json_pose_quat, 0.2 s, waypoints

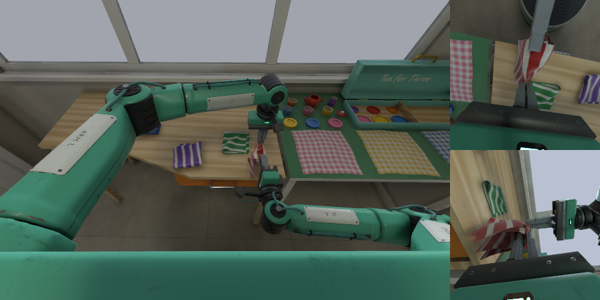R 490 -135 875, 99 0 -12, 12 1 99, 9. L 578 -137 880, -4 0 -100, 0 100 0, 2. Base. Head 0 52. Camera 130 -2 1394, 61 0 -79, 0 -100 0
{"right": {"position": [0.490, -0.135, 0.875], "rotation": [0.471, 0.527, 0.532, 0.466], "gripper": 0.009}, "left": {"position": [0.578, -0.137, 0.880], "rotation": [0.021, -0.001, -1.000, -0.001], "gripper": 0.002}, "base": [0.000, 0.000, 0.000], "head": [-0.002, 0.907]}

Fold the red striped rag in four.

{"right": {"position": [0.492, -0.151, 0.875], "rotation": [0.468, 0.528, 0.535, 0.465], "gripper": 0.005}, "left": {"position": [0.580, -0.153, 0.881], "rotation": [0.020, -0.001, -1.000, 0.000], "gripper": 0.005}}
